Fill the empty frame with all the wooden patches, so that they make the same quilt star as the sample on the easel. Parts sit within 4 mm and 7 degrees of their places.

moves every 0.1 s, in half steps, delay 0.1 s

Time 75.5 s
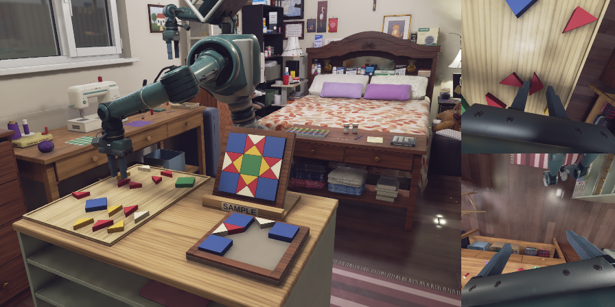C518 R428524712501600500488500401110e495480742 L404608525500600500414500551034e465529488

L500500500
L500502500
L500512500
L500520500
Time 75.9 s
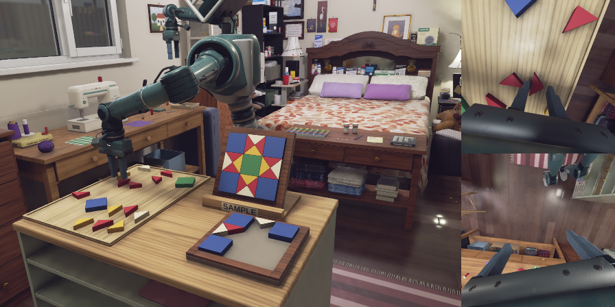C518 R428524712501600500488500401110e495480742 L404608525500600500414500551034e465529488

L500518500
L500510500500500500488
L500506500
hold
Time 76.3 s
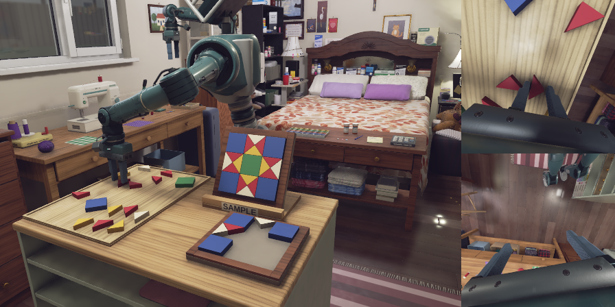C518 R428524712501600500488500401110e495480742 L404611525500600500414500551029e464531488

hold
L500504500
L500504500500500500494
hold
L500500500
L500484500
L505464497
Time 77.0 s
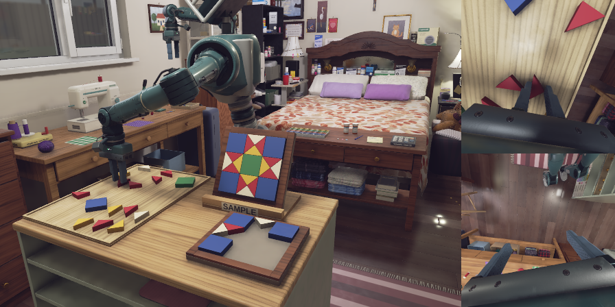C518 R428524712501600500488500401110e495481742 L404612525500600500414500551027e464531488

L521448485
L539446470500498500500
L562462454
L581480440e573406500
